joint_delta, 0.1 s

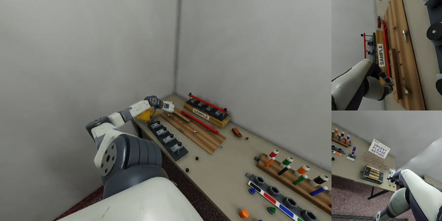R joints -51 83 106 110 96 -107 13, 337 -498 434, 0 0 -100, 100 0 0, 96, tips 15 -12 123, 21 106 124, 4 106 125, -13 107 122, -28 104 102. L joints -43 57 50 88 -89 41 92, 393 712 85, 39 55 -74, -82 58 0, 1, tips 15 -36 125, 16 -58 125, 6 -45 63, -10 -42 56, -22 -42 51. Torso joints 737. Base. Head 67 36. Camera 85 81 608, 32 74 -59, 92 -40 0

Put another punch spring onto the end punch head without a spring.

R499501499500500501500500 L446410581574503544463499t502487496i501512496m500501500r500500501l501500500 B500500500 E500500
